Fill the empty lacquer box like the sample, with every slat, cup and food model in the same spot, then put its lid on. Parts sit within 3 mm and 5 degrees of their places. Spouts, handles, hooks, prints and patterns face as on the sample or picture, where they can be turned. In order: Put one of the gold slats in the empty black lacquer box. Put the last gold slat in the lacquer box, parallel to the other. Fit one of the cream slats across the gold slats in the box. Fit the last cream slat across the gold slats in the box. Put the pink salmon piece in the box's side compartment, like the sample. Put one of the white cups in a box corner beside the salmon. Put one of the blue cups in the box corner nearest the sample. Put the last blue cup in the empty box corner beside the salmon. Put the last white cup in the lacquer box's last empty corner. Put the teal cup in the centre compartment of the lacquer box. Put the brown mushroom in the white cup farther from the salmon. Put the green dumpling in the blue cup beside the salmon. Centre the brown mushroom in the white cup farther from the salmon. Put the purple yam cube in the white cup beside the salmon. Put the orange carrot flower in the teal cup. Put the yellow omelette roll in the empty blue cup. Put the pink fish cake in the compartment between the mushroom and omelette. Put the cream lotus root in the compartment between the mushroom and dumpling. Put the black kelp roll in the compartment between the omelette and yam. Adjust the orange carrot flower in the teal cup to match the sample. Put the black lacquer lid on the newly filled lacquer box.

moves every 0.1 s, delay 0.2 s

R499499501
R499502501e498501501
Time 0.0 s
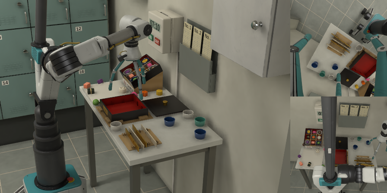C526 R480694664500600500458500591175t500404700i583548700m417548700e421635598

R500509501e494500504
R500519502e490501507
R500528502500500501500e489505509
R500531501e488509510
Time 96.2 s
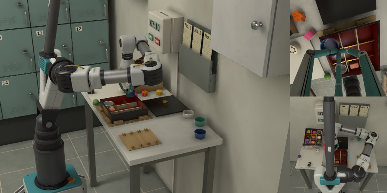C526 R472745766500600501461501408000t500491699i503501698m498501698e501682682

R499517499
R499522500499500498500
R499523500m512484493e501509498
R498522500
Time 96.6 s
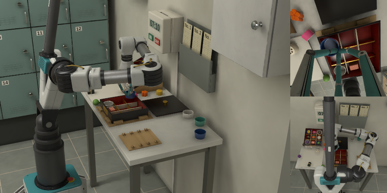C526 R472748765502600500461500408000t500491699i503501698m498501698e501683682

R498518501
R499513501
R499509500
Ri485480489m511484493
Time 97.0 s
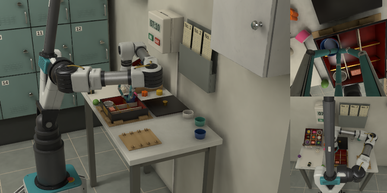C526 R472756765503600499461500408000t500491699i503501698m498501698e501686682

hold
hold
hold
R499499501t500512495i492490495m505492496
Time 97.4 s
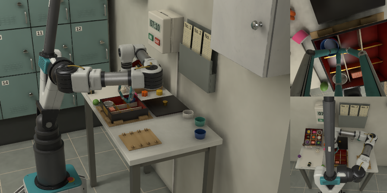C526 R472758765503600499461500408000t500491699i503500698m498501698e501687682

Rt500501500i500500501m500500501
Rt500499500i501500500m499500500
Rt500499500i502500500m499501500
Rt500499499i502500499m498500499
Rt500498500i503501500m497501500
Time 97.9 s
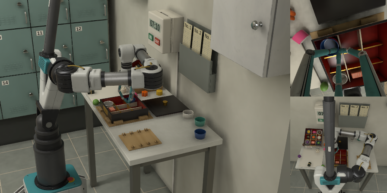C526 R473758765503600499461500408000t500489699i504502699m497502699e501687682

Rt500498500
hold
Rt500501500i501501500
Rt500503500
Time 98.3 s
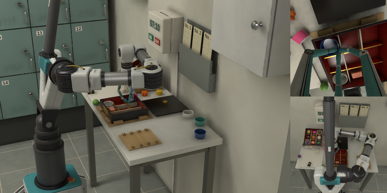C526 R473758765503600499461500408004t500488699i507503699m494503699e501687682

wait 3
R498495500
R499490500
R499483497
R501478492t500499500i503502500m497502500
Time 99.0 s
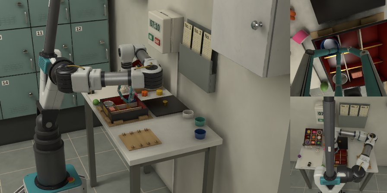C526 R472758765503600499461500408004t500489699i507503699m494503699e501687682

R504475477500498500500m496503500
R508475460500495500500i503502500
R511480445500491501500t500499501i502502501m498502501
R514486435499487501500
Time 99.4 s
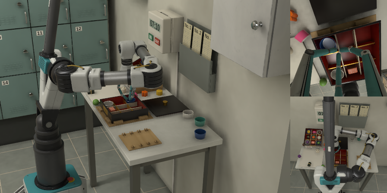C526 R473751761503600499462500407009t500488699i510505699m491505699e501684679

R515491431499485501500t500499500e479501422
R517494430499483500500
R521495431499483500500
R527496433499482500500
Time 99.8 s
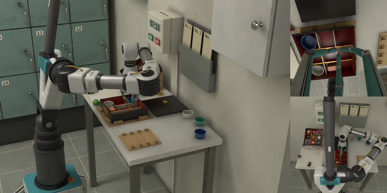C526 R479747738502600500477500403013t500487700i511506700m489507700e495683651

R535497437499482501500
R542497442499482501500
R549497448499482500500
R554497452499482500500
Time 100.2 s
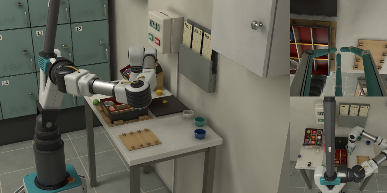C526 R487746719502600500494500400013t500487699i511506700m489507700e486685634

R558496457499482500500
R561496461499482500500
R564496466500482500500e493499492
R566497469500482500500e500498500
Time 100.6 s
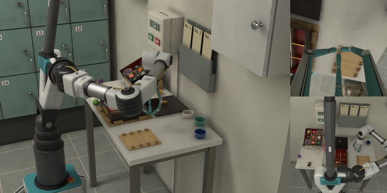C526 R507745702501600500516500401013t500487699i511506700m489507700e476687621

R567497472500482499500e505497506
R568497475500482499500
R568497476499482499500
R568497476499482499500
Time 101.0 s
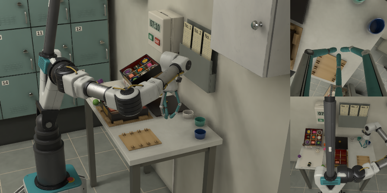C526 R529744693500600500535500406013t500487699i511506700m489507700e477687622

R568498476500483499500
R567499476500484499500
R563503478500487499500
R556508480499490499500
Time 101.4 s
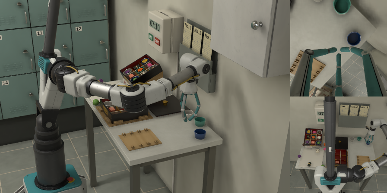C526 R551744685499600501552501415013t500487699i511506700m489507700e483686629

R540512486499494499500
R523514492
R509510497
hold
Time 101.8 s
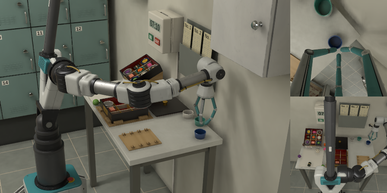C526 R566747680499600500559501419013t500487699i511506700m489507700e487686636

hold
R499499501
hold
hold
R498504501t500497500i502501500m497501500
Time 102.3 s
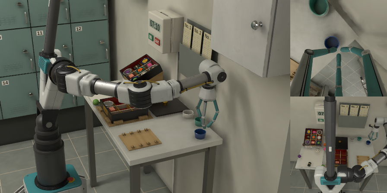C526 R567749679500600500560500420013t500487699i511506700m489507700e488687637

R498509501t500496500i504502500m496502500
R497516500m496502500
R497519500
R497520500
R498520500
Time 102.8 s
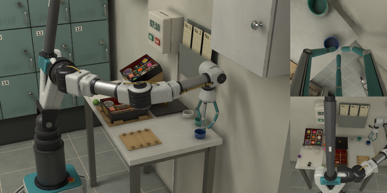C526 R567753679500600500560500420021t500483699i515508700m485509700e488689637

R498518500
R499514500
hold
R498503501
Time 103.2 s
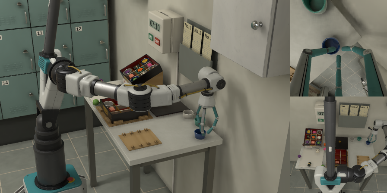C526 R567760679500600500560500420022t500483699i515508700m485509700e488691636

R498500501
hold
hold
Rt500503500i497499500m503498500
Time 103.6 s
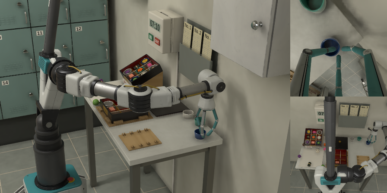C526 R567762679500600500560500420022t500483699i515508700m485509700e488691636

Rt500505500i495498500m505497500
Rt500505500i495498500
Rt500505500i495497500m505497500
Rt500505500i496497500m505497500
Rt500505500i496497500m505497500
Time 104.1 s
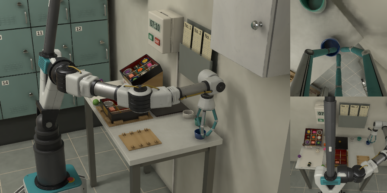C526 R567762679500600500560500420011t500488699i510506700m490506700e488692636

Rt500505500i495497500m505497500
Rt500501499i498499499m502499499
Rt500509496i489493495m511493495
Rt500517492i480488489m520487489
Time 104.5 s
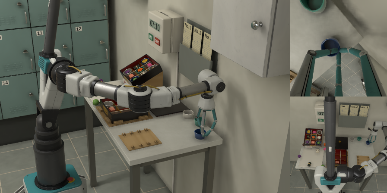C526 R567762679500600500560500420002t500492700i506504700m494504700e488691636

R499497500t500522491i474484486m526484486
R499492500t500521491i477484487m522484487
R497486501500499500500i479484488m521483487
R487476504500498500500i480483488
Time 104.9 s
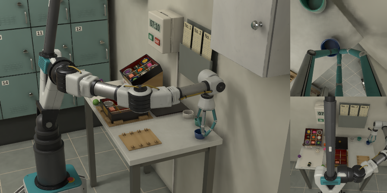C526 R567762679500600500560500420000t500494699i503504698m498504699e488692636

R474469508500495500500
R457469513500486500500e486490478
R443473517500477500500
R433481520500468500500m520482488
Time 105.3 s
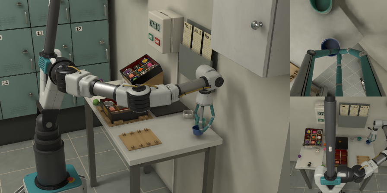C526 R563755680500600500562500422000t500494699i503503698m498503698e486690634

R428486521500463500500
R426490522500461501500i481482489
R427491523500460501500
R427492524500459501500
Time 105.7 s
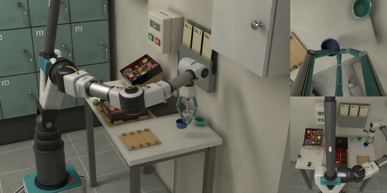C526 R543749687501600500585499447000t500493699i502503698m498503698e480688625

R427492525500459502500
R428492527500459502500i482482489m519481488
R429492528500459502500
R430491531500459501500e501496501
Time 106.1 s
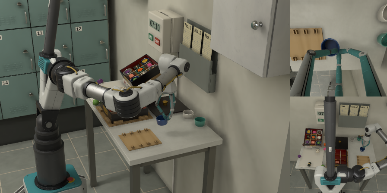C526 R517746695501600500600499495000t500493699i503503698m498502698e474688618

R431491534500459501500
R433490537500459501500
R435490540500459501500i483482489m518481488
R438490543500459501500
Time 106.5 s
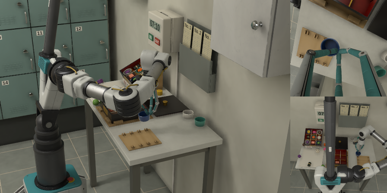C526 R498744704501600500594499534000t500493699i503502698m498502698e475687619

R440490546500460501500e530492542
R442491548500460501500e532490551
R443492549500462501500i484482490m517481489
R446498547500469500500
